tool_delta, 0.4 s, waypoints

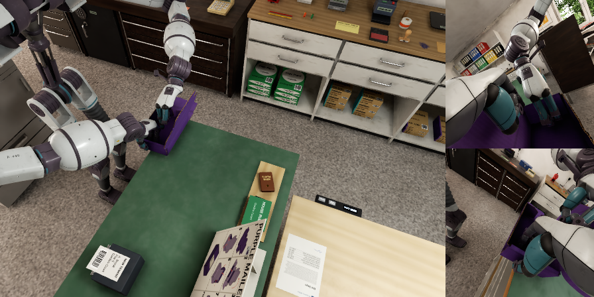R -301 1006 763, -2 100 -5, 36 6 93, 31, tips 21 32 153, 29 83 154, 5 83 154. L -225 915 789, -11 88 -46, 13 47 87, 0, tips 30 -54 100, 26 -60 154, 8 -54 93. Base. Camera 1879, 2 81 59, 100 -3 0

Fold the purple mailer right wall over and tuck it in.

R500499502500500500499t500501500i500500500m500500500 L500500502500501500500t500499500i500501500m500500500 B500500500
